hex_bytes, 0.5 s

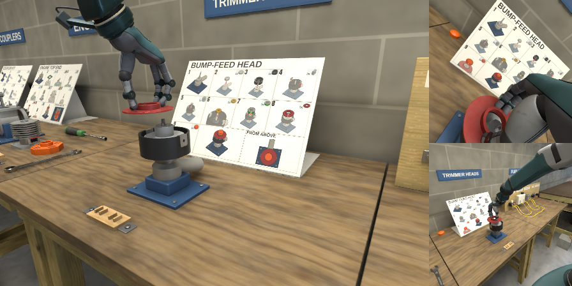R -135 72 545, -1 100 -1, 66 1 75, 42, tips 15 17 124, 21 74 125, 4 75 125. Base. Camera 263, -1 29 96, 100 2 0

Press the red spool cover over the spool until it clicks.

72589A8667F1802865B62800800800800800800800800800800800800
